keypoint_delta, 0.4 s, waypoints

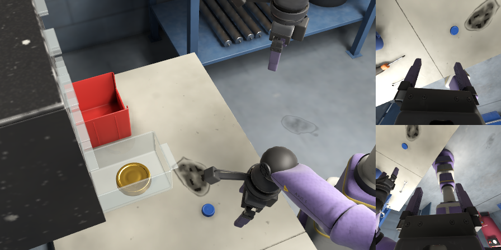R 186 574 633, 0 100 0, 38 0 92, 68. L 116 780 393, -24 97 5, 21 0 98, 68. Camera 958, 0 79 61, 100 0 0

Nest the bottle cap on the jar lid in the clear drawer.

R500500500 L488626566472494502484495500
